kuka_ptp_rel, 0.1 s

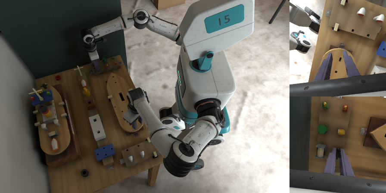R joints 108 21 -123 49 -60 83 0, 619 -249 50, 0 0 -100, -36 93 0, 12. L joints 133 43 -120 121 -63 77 23, 366 173 94, 1 0 -100, 70 71 1, 34. Torso joints 230. Base. Camera 346 599 1011, -2 -54 -84, -100 4 0

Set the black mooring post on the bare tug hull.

R: PTP_REL {A1 0.01, A2 -0.08, A3 0.02, A4 -0.14, A5 0.02, A6 0.10, A7 -0.04}
R: GRIP(0.4)
L: PTP_REL {A1 0.81, A2 3.17, A3 -0.25, A4 2.50, A5 -0.84, A6 0.98, A7 -4.02}
